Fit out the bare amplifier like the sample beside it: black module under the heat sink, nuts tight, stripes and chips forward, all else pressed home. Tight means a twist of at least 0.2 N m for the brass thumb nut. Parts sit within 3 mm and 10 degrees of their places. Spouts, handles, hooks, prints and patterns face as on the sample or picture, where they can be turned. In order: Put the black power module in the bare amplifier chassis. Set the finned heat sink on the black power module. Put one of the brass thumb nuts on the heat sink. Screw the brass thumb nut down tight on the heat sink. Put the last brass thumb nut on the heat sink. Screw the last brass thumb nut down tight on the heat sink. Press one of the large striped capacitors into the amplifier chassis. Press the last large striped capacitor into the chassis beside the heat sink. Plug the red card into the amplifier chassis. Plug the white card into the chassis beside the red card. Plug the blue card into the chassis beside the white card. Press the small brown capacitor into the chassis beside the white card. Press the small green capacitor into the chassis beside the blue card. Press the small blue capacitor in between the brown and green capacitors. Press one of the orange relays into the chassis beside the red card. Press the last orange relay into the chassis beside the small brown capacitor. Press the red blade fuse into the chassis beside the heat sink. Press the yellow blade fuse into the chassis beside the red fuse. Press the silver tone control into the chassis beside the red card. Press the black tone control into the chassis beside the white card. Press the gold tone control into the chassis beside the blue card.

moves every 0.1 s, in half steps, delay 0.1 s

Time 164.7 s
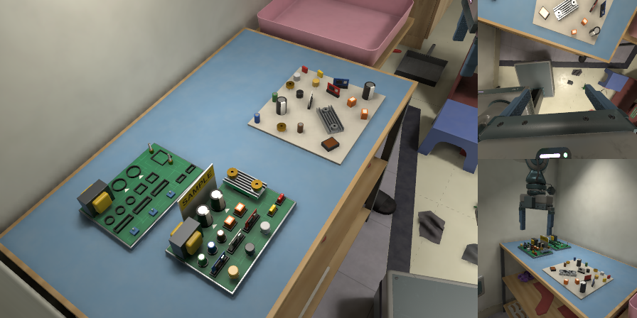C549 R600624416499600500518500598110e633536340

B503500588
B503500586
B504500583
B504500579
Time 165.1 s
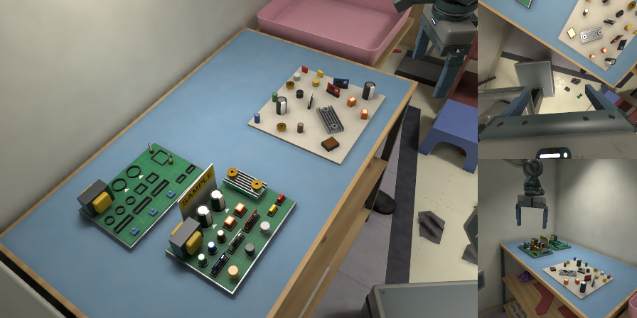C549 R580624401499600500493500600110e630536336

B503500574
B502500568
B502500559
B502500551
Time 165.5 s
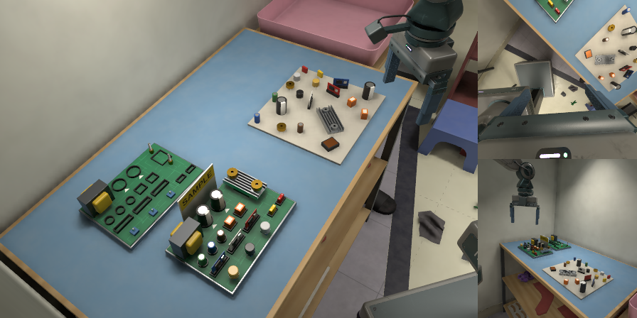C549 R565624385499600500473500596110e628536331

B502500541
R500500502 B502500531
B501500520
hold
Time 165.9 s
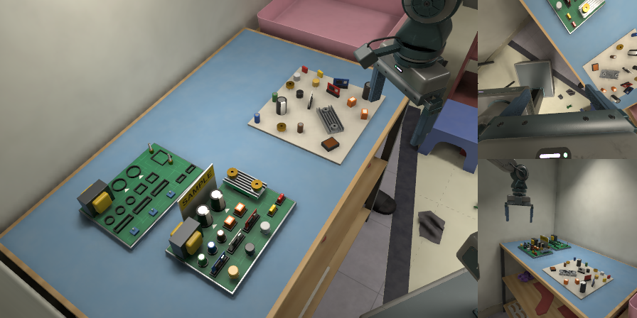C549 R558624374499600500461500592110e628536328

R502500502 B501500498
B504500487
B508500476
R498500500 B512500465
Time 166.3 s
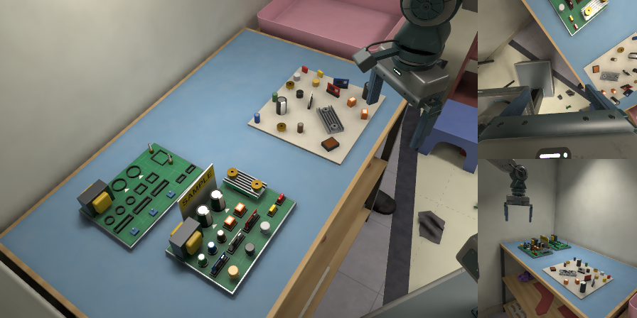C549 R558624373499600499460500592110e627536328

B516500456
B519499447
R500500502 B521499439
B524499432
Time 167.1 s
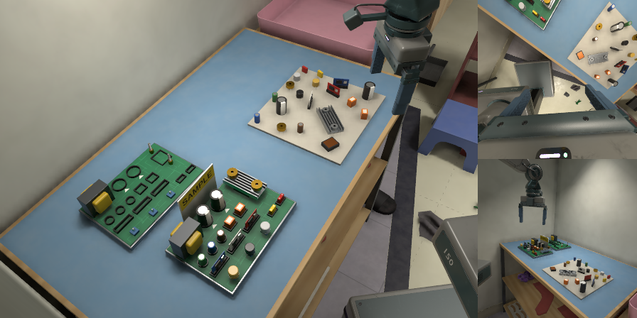C549 R561624396499600500491500600110e612536331

B531497413
B531497413
B530497416
B528498421
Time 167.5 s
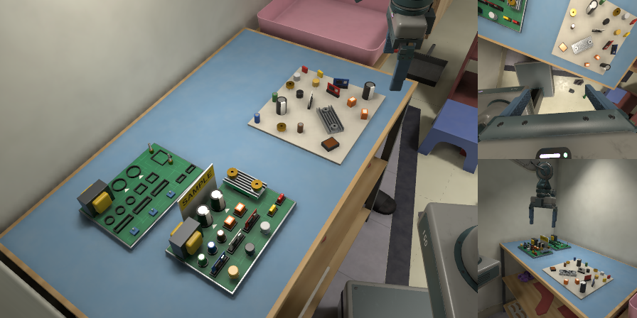C549 R567624412499600500516500599110e601536336

B527498424
B525498428
B523498434
B520498443
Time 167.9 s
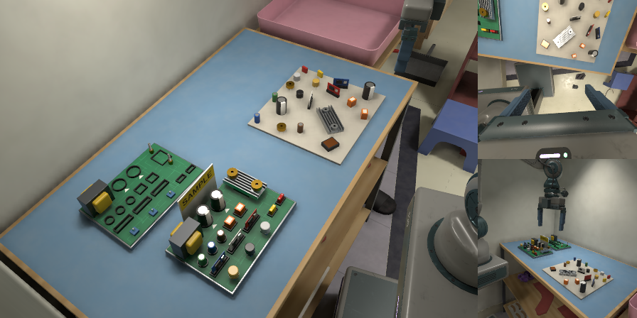C549 R576624424499600500537500593110e593536343

B518499452
B514499461
B511499471
R500500498 B506499481
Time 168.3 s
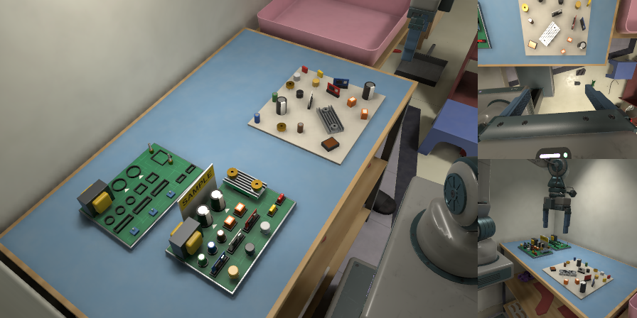C549 R584624431499600500550500587110e589536348

B503499491
R498500498
hold
hold
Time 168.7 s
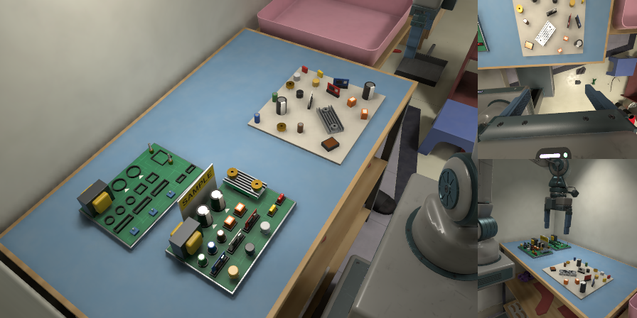C549 R585624432499600500553500585110e588536349

hold
R491490498500492500500 B500500500
R478482494500482500500
R457478488500466500500
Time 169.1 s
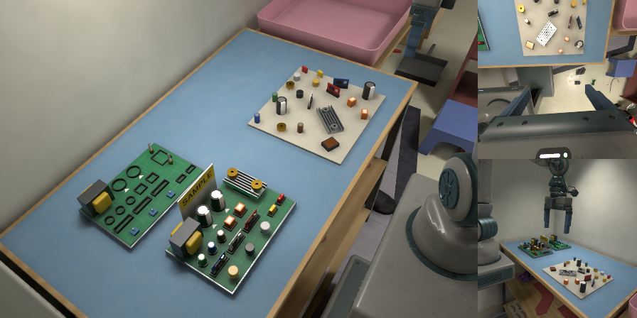C549 R584623432499600500550500587110e588536349

R437480481500452500460
R418484475500436500460
R405492473500426500460
R403520473500424500471
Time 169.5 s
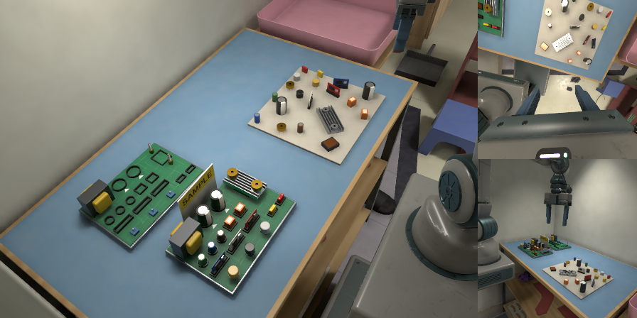C549 R571620428499600500515500599055e587536346

R410550474500430500500
R427580479500442500500
R444598484500456500500
R457610488500466502500
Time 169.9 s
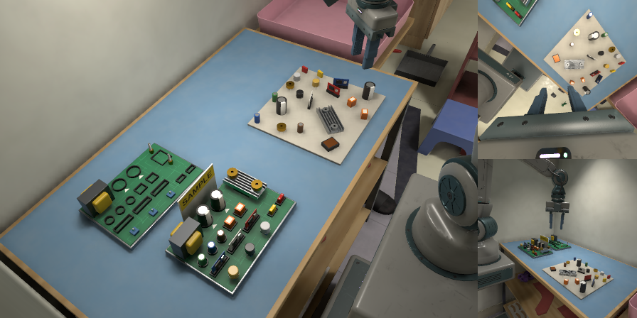C549 R554631424500600500470500595041e585536348

R466612490500474502500
R474614493500480502500
R479616496500484500500
R485618497500488500500
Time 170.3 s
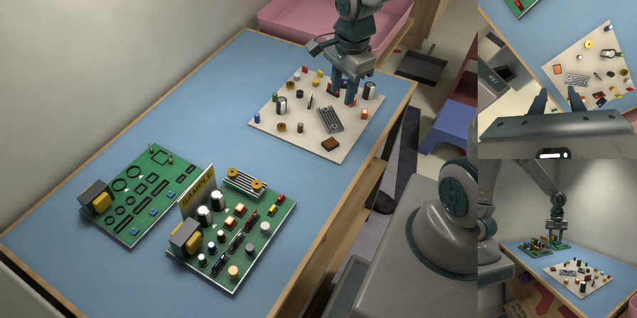C549 R547654422500600500453500589041e581538361

R487614496500490500500
R493600497500494502500
R496584499
R498562498
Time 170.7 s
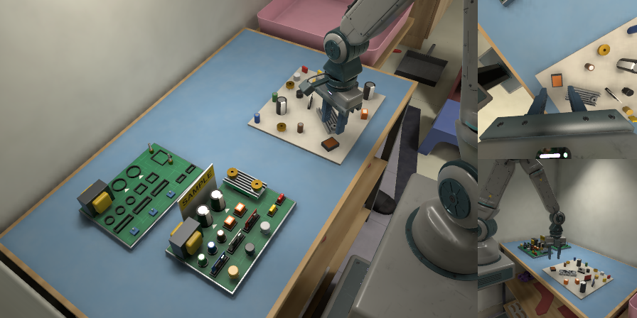C549 R545676421500600500448500585041e575544378

R500544498
R500524500
R500510500
hold
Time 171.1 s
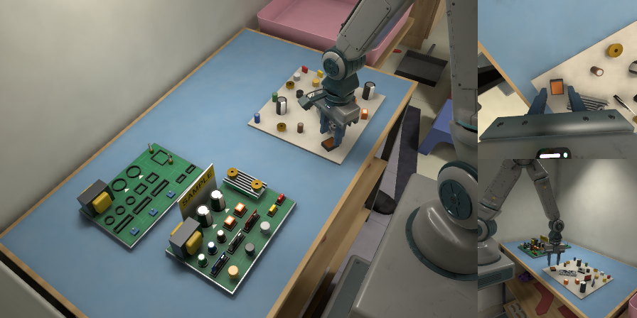C549 R545684421499600500448500586041e571549386

R500502500
hold
hold
hold
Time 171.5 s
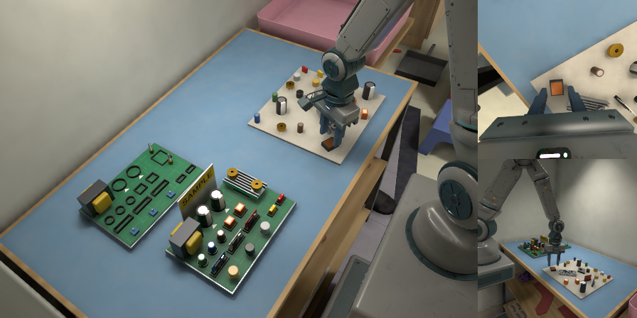C549 R545685421499600500448500586041e571549387

R502508502
R506516501500500498500
R504522501
R502524500
R500520500
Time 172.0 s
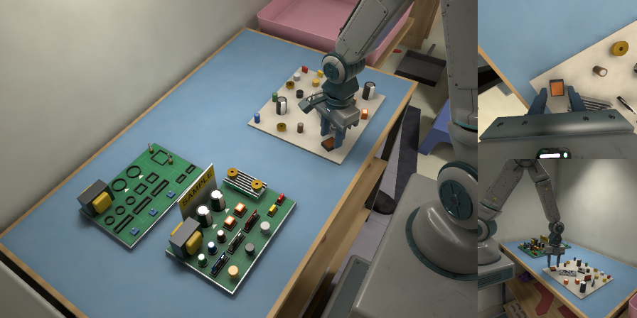C549 R546687421500600500448500586041e569551389

R500512500
hold
hold
R500500500500500500460
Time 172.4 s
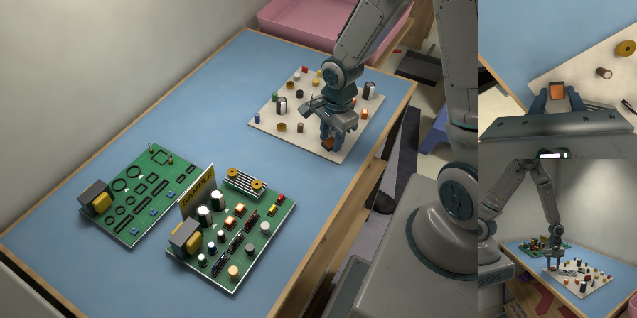C549 R546690421500600500448500586041e568552391

hold
hold
hold
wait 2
R500488500
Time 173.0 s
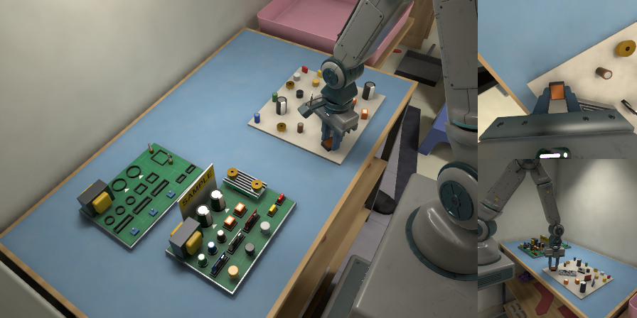C549 R546690421500600500448500586028e568552391

R496472499
R477458496502506500500
R454452494502514500500
R428454493500522500500
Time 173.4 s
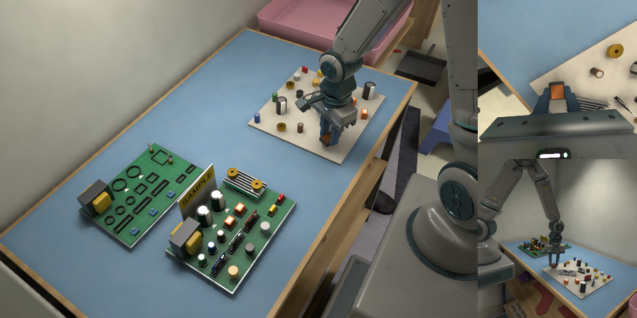C549 R543684421500600501451500587028e569550387

R409458493498528500500
R397468491500532500500
R392474490500534500500
R392482490500534500500
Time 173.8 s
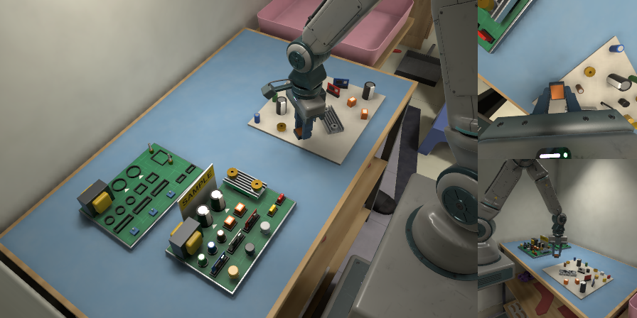C549 R524676420501600501469500595028e563548381

R393486492500534502500
R391490492500532502500
R392492490500534502500
R392496490500534500500
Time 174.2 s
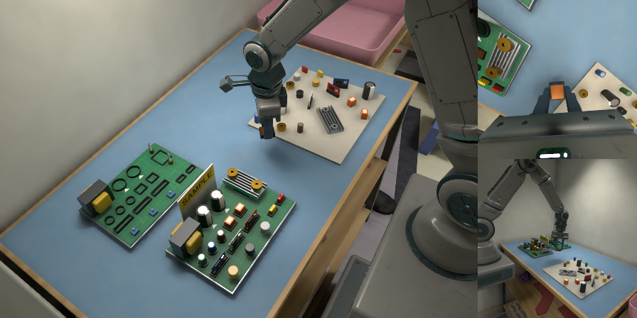C549 R502673419500600500492500600028e552552380

R390498490500534500500
R391500492500534500500
R391500492500534502500
R393500492502534502500
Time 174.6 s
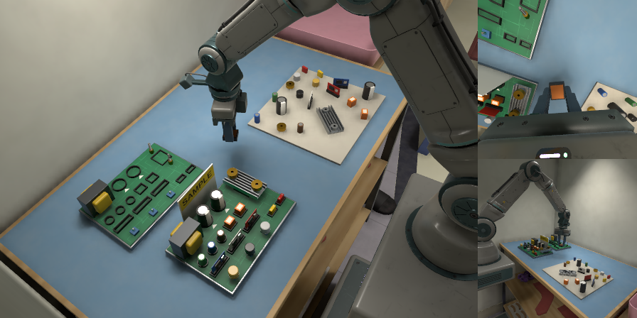C549 R480673417501600500516500599028e538559379

R392500490502534502500
R392500490500534500500
R392502490500532500500
R393506492500532502500
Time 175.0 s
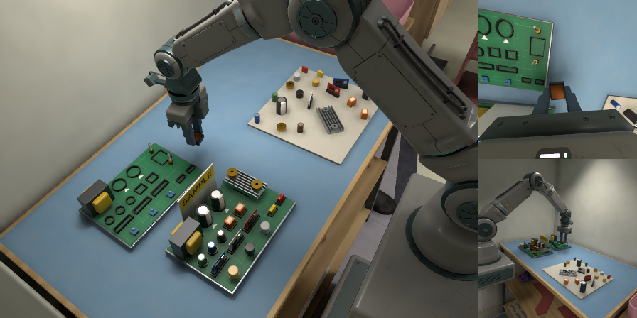C549 R458673416501600500539500592028e525569377

R397512491500532502500
R420530495500526502500
R447546498500518500500
R473546499
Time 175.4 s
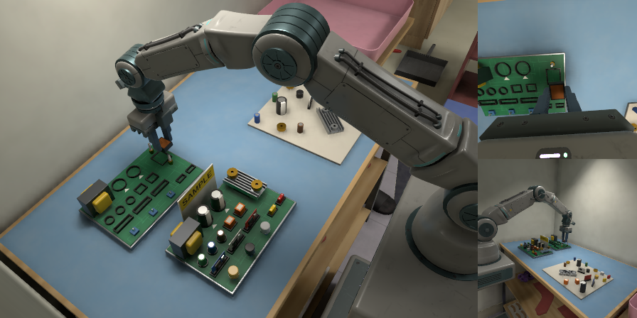C549 R439677414501600500556499583028e512585376

R490536500
R498522500500500502500
R500510500
R500502500
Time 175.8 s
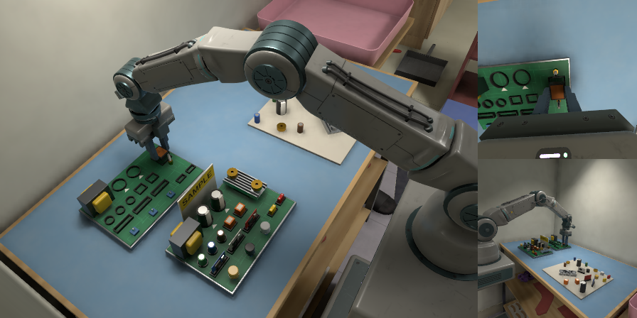C549 R437684414500600500558500581028e509592377

hold
R500500500
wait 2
R498506502500498500500
R496512503
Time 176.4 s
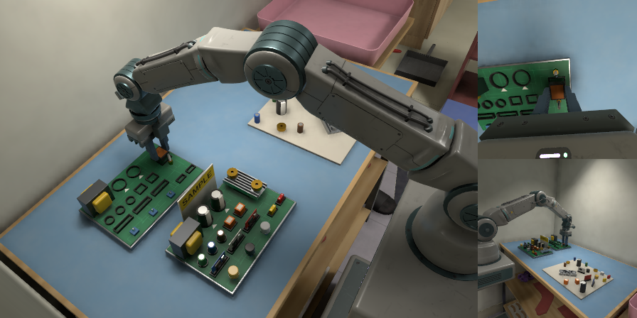C549 R437684414500600500558500581028e509592377

R498516502500498502500
R500512500
R502508500
R500506500
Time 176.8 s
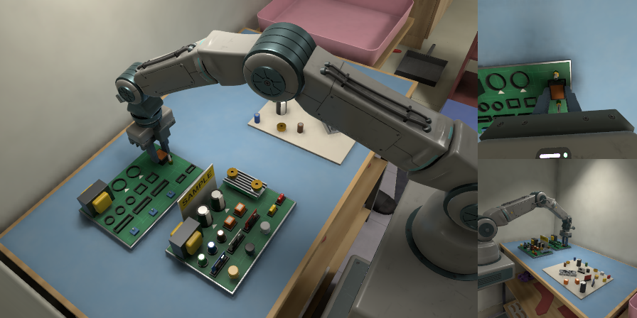C549 R436687415499600500557500582028e508593378

hold
hold
R500502500500500498510
R500502500500500498509
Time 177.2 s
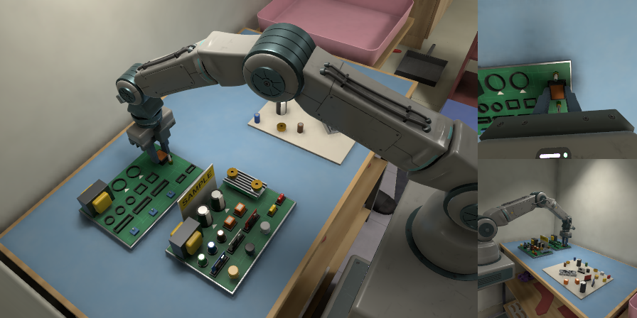C549 R436687415499600500557500582028e508593378

hold
hold
R502496500
R502486500
R504470501
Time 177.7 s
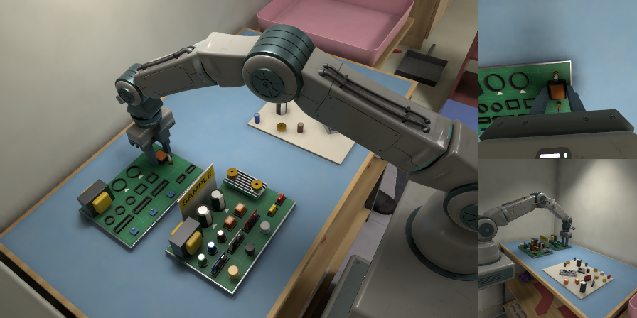C549 R436687415500600500557500582037e508594378

R515452505500504500500
R532442510500506500500
R562450517500512500500
R590468524500516500500
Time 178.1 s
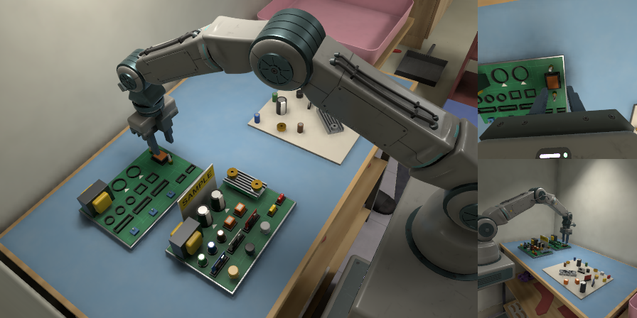C549 R441678416500600500560500580037e511587377

R605486529500520500500
R610494532500520500517
R610498532500520500500
R610500532500520500500
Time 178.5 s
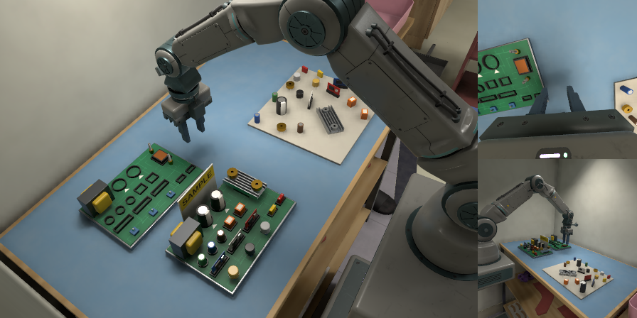C549 R462675421500600501570500571037e522572377

R610500530500522498500
R610500532500522498500
R610498530500520500500
R610500530500520500500
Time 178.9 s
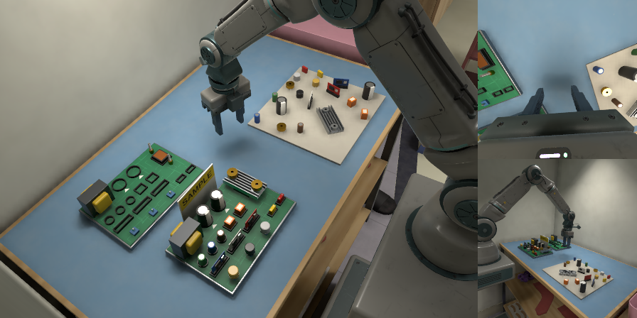C549 R485675427500600501580500560054e533563379

R610500532500520498500
R610502532500522498500
R610504532500522500500
R612506532500520500500
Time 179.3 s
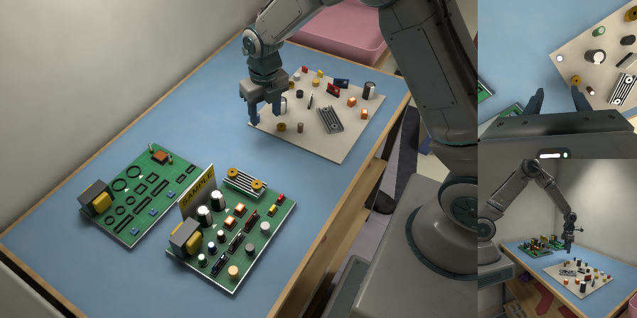C549 R507675433500600501588500547054e543557380

R610510532500520500500
R610512530500520500500
R608516531500522500500
R606520531500520498500
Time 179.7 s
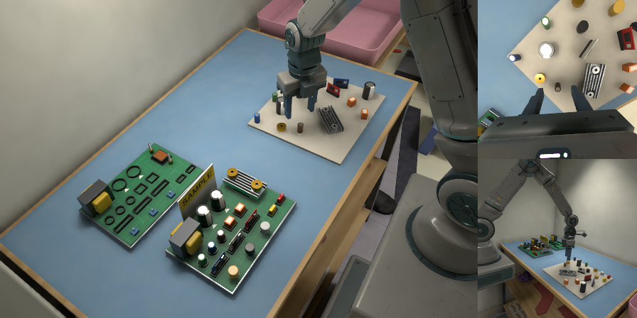C549 R530677439499600501594500534054e552554384

R590526526500518498500
R573528521500514500500
R545528514500508500500
R524528508500504500500
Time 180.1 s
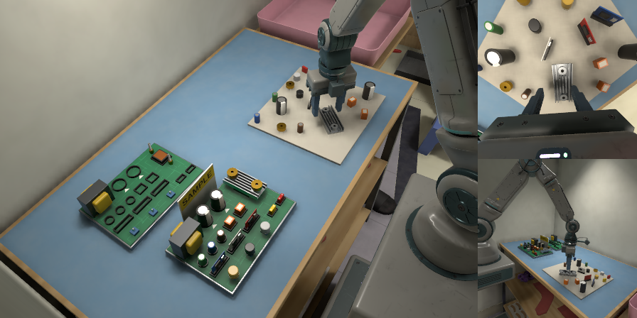C549 R547683444500600501597500523054e558555390

R507520503
R502512500
hold
hold
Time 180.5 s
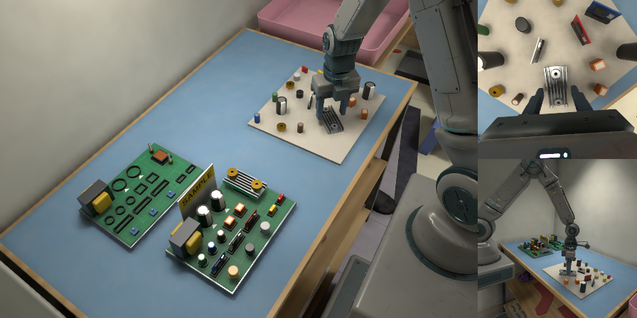C549 R549686444500600501598500522054e559557393

hold
hold
R500506500
R500514500
R500520500
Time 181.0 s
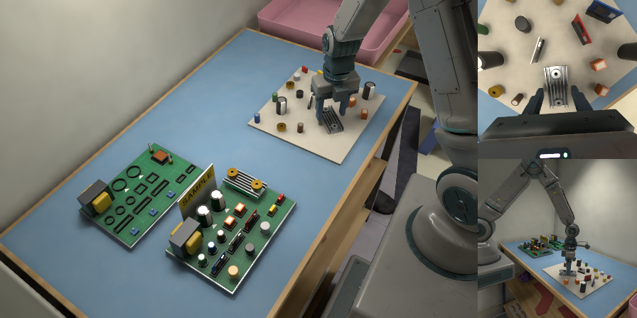C549 R549687444500600501598500522054e559557393

R500518500
R500514500
R500508500
R500504500
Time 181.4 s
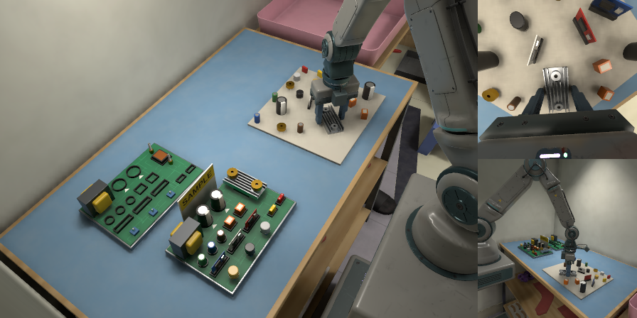C549 R549690444500600501598500522054e558559395

hold
R500500500500500500460
R500500500500500500460
R500500500500500500460
R500500500500500500490
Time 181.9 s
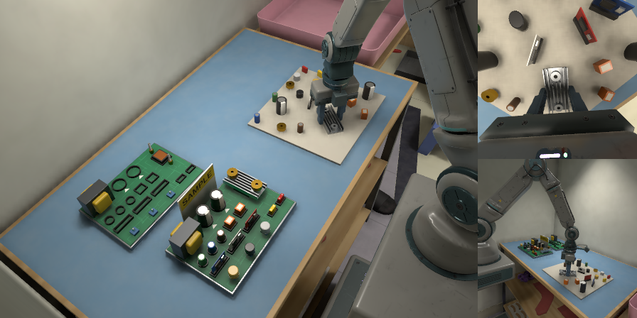C549 R549691444500600501598500522043e558559396

R500500500500500500490
R500500500500500500490
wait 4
R500486500
R498470500
R485450495500498500500
R468438490500494500500
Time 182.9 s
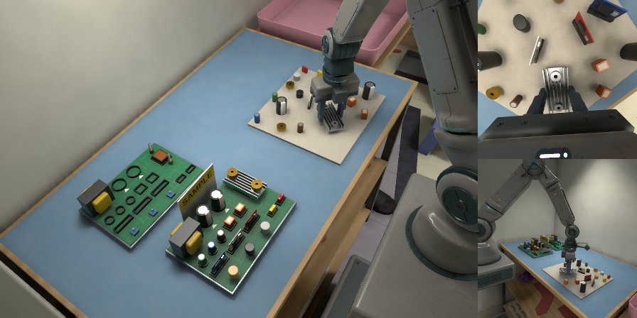C549 R548687444500600501598500522043e558558394

R440436483500488500500
R418440477500484498500
R401452472500482498500
R395460471500480500500
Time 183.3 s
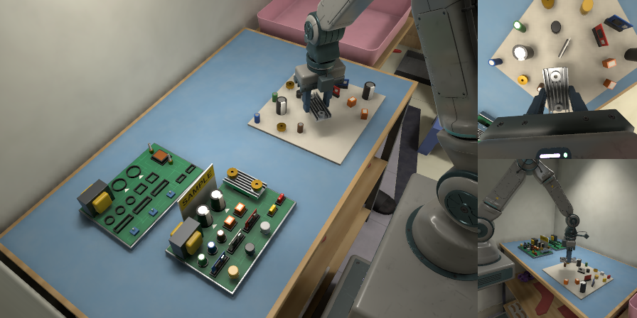C549 R535675441500600501595499530043e557552385

R392470469500480500500
R392476467500480500500
R390484466500478500500
R388488468500478502500
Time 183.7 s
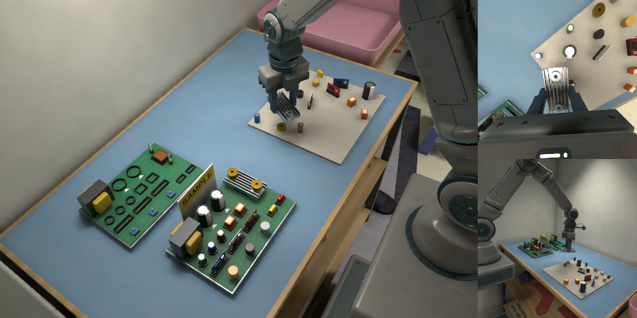C549 R513669435501600501590499544043e550552379

R389492470498478502500
R388496468498480500500
R388500468500480500500
R388502468500480500500
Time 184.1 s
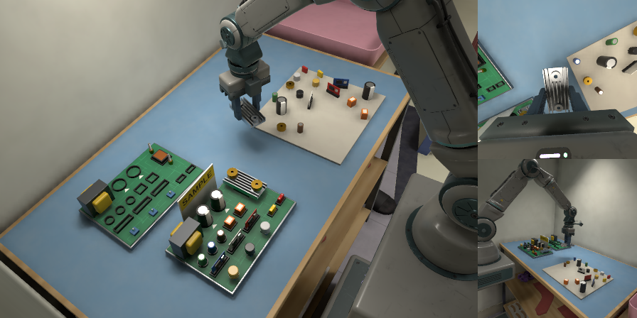C549 R490667429500600500582500557043e541557378

R390504470500478502500
R390504470500478502500
R390508468500478502500
R388510468500480500500
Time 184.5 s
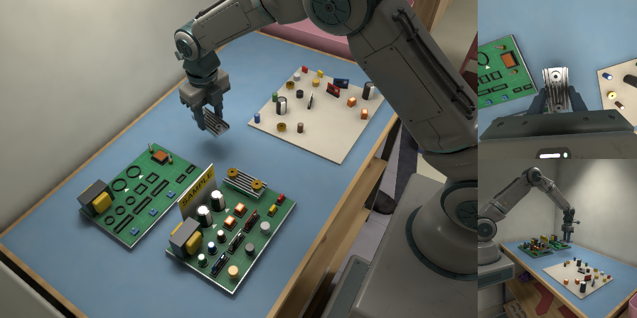C549 R468668423500600500573500569043e530565377

R388514468500480500500
R392516469500480500500
R408520475500482502500
R425524480500486502500
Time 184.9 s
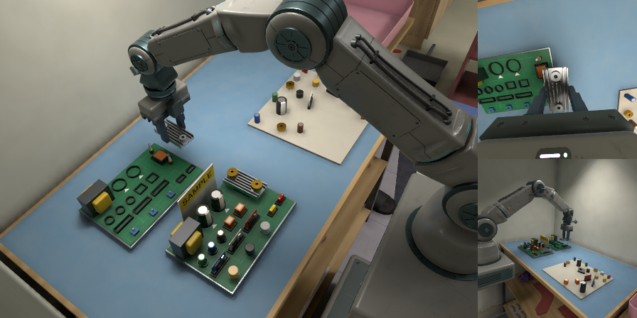C549 R445671417501600500562500578043e517578377

R453526489500492502500
R474526493
R491516498500498500500
R498508500
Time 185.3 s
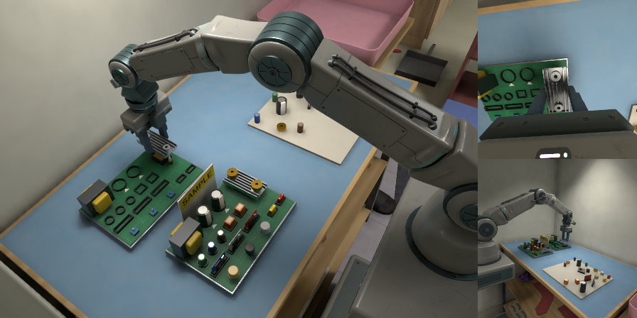C549 R436677415500600500558500582043e511588377

R500502500
hold
R500500500
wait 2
R502500502
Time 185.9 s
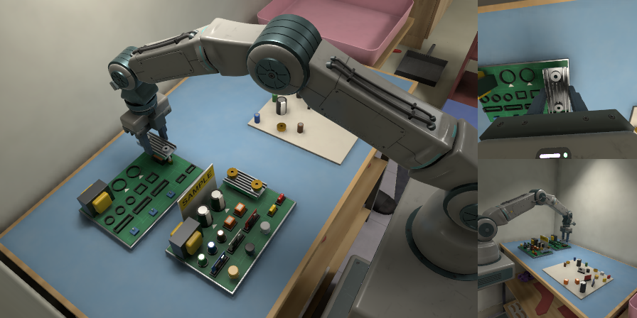C549 R436677415500600500557500582043e510590377

R502504502
R502508500
R500512500
R500512500
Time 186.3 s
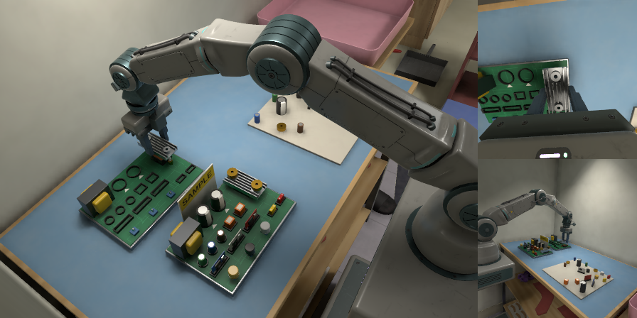C549 R436678415500600500557500582043e510590377

R500512500
R500512500500500502500
R500512500
R500510500
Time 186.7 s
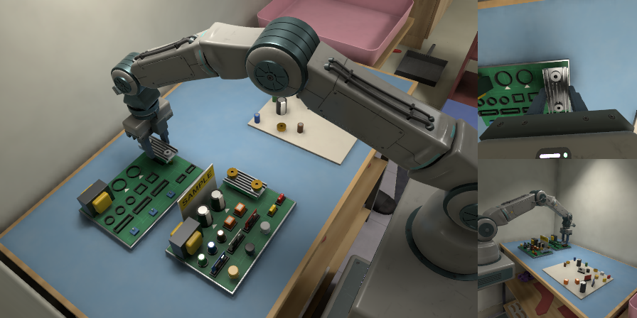C549 R436681415500600500557500582043e510591378

R502510500
R500510500
R500512500
R500512500
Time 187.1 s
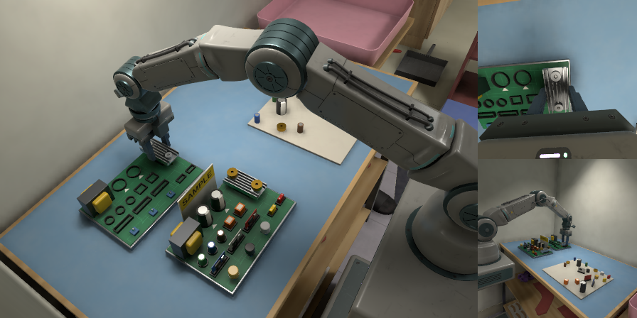C549 R436683415500600500557500582043e509592378

R500512500
R500508500
hold
hold
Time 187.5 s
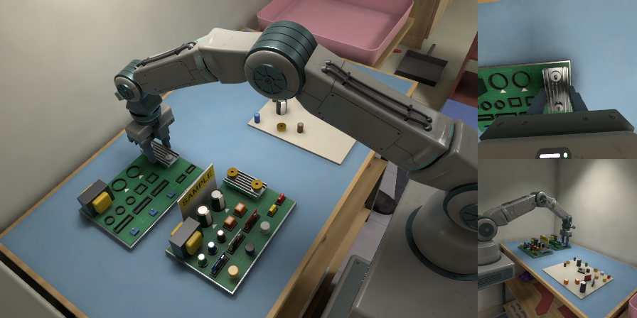C549 R436685415499600500557500582043e509593378

R502502500500500500510
R502502500500500500509
hold
hold
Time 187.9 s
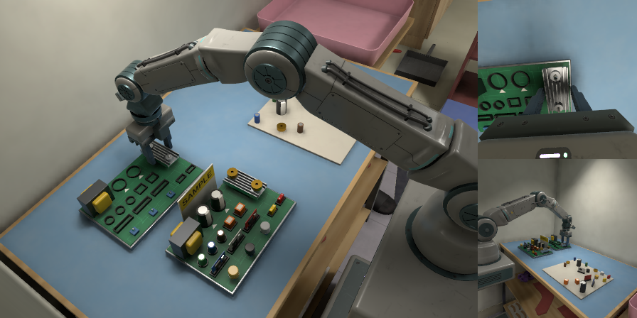C549 R436686415499600500557500582052e509593378

R500494500
R500482502
R507468507500498500500
R522456518500492500500
R541452533500486500500
